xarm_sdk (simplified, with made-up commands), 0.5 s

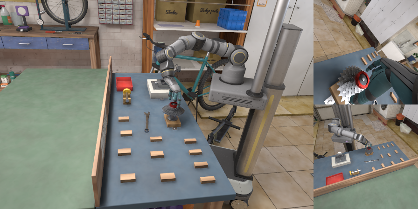R 329 443 909, 0 0 -100, -64 77 0, 48, tips 13 -2 104, 13 80 104, 5 36 62. Base. Camera 181 1317 1377, 22 -85 -48, -96 -28 6
arm.set_servo_cartesian([329.5, 442.7, 908.9, -179.9, -0.1, -140.0])
arm.set_gripper_position(503)
arm.move_thumb(13.1, -2.3, 104.1)
arm.move_index(13.0, 79.7, 104.2)
arm.move_middle(5.1, 36.2, 62.1)
base.move(0.0, 0.0, 0.0)

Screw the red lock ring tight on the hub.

arm.set_servo_cartesian([327.4, 449.7, 905.1, -180.0, -0.1, -139.9])
arm.set_gripper_position(324)
arm.move_thumb(12.3, 8.3, 91.5)
arm.move_index(12.9, 69.0, 91.0)
arm.move_middle(5.1, 36.4, 62.0)
base.move(0.0, 0.1, 0.0)
